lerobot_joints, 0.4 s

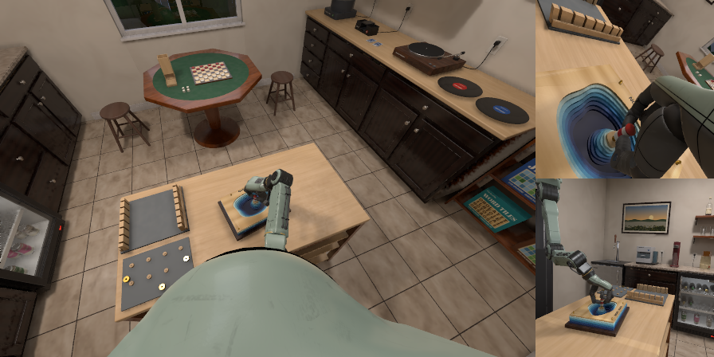R joints 16 17 77 35 -78 -68, 629 -27 81, 2 1 -100, 65 76 2, 4, tips 23 39 128, 25 69 131, 8 54 76, -13 52 67. Torso joints 783. Base. Camera 103 -11 954, 59 -9 -80, -15 -99 0
{"j1.pos": 15.8, "j2.pos": 17.2, "j3.pos": 77.0, "j4.pos": 34.7, "j5.pos": -78.3, "j6.pos": -67.8, "grip.pos": 3, "thumb_x.pos": 23.1, "thumb_y.pos": 38.9, "thumb_z.pos": 128.4, "index_x.pos": 24.7, "index_y.pos": 69.3, "index_z.pos": 130.9, "middle_x.pos": 8.3, "middle_y.pos": 53.7, "middle_z.pos": 75.6, "ring_x.pos": -13.3, "ring_y.pos": 51.6, "ring_z.pos": 67.3, "t1.pos": 783.1, "forward.pos": 0.0, "left.pos": 0.0, "turn_left.pos": 0.0}

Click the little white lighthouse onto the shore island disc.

{"j1.pos": 15.8, "j2.pos": 17.3, "j3.pos": 76.0, "j4.pos": 34.8, "j5.pos": -77.5, "j6.pos": -68.3, "grip.pos": 0, "thumb_x.pos": 24.8, "thumb_y.pos": 49.0, "thumb_z.pos": 124.2, "index_x.pos": 26.3, "index_y.pos": 60.3, "index_z.pos": 125.9, "middle_x.pos": 8.3, "middle_y.pos": 53.7, "middle_z.pos": 75.5, "ring_x.pos": -13.3, "ring_y.pos": 51.6, "ring_z.pos": 67.2, "t1.pos": 783.2, "forward.pos": 0.0, "left.pos": 0.0, "turn_left.pos": 0.0}
